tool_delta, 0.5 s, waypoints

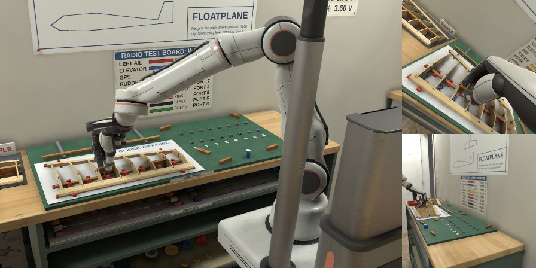R -270 605 1137, -4 100 6, -56 -8 82, 6, tips 22 53 177, 34 82 178, 9 79 178, -14 59 84, -31 57 76. Camera 669, 2 40 92, 100 -4 0

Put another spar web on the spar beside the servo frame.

R500500512500500500494t501506498i499497499m500498499r500500500l501500501
